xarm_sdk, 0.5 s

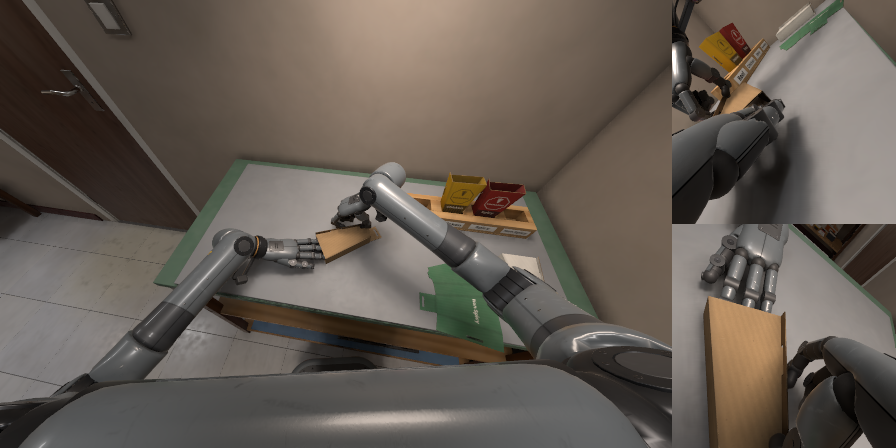R 538 -74 40, -3 -15 -99, 28 95 -15, 27, tips 16 16 108, 27 76 108, 6 43 75, -13 40 67. L 441 110 -21, 6 -19 -98, -20 96 -20, 28, tips 58 -103 74, 33 -143 96, 6 -153 102, -22 -144 97. Base. Camera 121 -3 631, 59 -2 -81, -4 -100 0
right.set_servo_cartesian([537.9, -74.1, 39.9, -171.2, 0.6, 163.9])
right.set_gripper_position(243)
right.move_thumb(15.9, 15.6, 108.4)
right.move_index(26.6, 75.7, 108.5)
right.move_middle(5.6, 43.4, 75.0)
right.move_ring(-13.1, 40.5, 66.8)
left.set_servo_cartesian([440.8, 109.7, -21.4, -168.5, 0.9, -167.9])
left.set_gripper_position(252)
left.move_thumb(57.6, -103.0, 73.7)
left.move_index(33.4, -143.3, 95.9)
left.move_middle(5.6, -152.5, 101.6)
left.move_ring(-21.9, -144.2, 97.2)
base.move(0.0, 0.0, 0.0)

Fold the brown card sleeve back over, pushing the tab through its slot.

right.set_servo_cartesian([541.7, -75.6, 39.2, -171.3, 0.4, 156.5])
right.set_gripper_position(247)
right.move_thumb(17.3, 15.8, 107.6)
right.move_index(26.6, 76.3, 109.5)
right.move_middle(5.6, 43.4, 75.1)
right.move_ring(-13.1, 40.5, 66.9)
left.set_servo_cartesian([440.1, 112.7, -29.3, -171.3, 0.1, -167.7])
left.set_gripper_position(120)
left.move_thumb(57.4, -103.3, 73.7)
left.move_index(33.3, -143.1, 96.1)
left.move_middle(4.6, -138.9, 115.7)
left.move_ring(-22.0, -144.0, 96.5)
